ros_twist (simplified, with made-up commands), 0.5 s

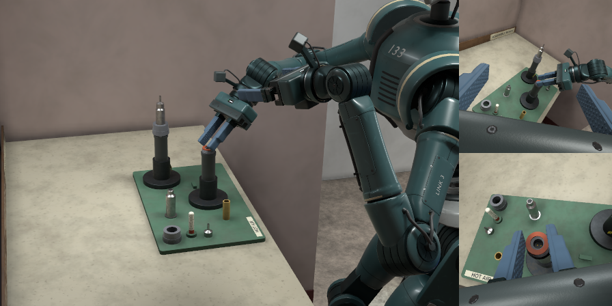R 512 -60 166, 59 45 -67, 61 -79 0, 27. L 391 195 404, 64 -72 -28, -72 -69 12, 110. Base. Camera 446 1577 895, 1 -91 -42, -100 -2 2

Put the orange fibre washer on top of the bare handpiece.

right_twist: {linear: {x: 0.001, y: -0.002, z: -0.001}, angular: {x: -0.02, y: 0.00, z: 0.00}}
right_gripper: {position: 0.046}
left_twist: {linear: {x: 0.000, y: 0.000, z: 0.000}, angular: {x: 0.00, y: 0.00, z: 0.00}}
left_gripper: {position: 0.110}
cmd_vel: {linear: {x: 0.000, y: 0.000}, angular: {z: 0.000}}
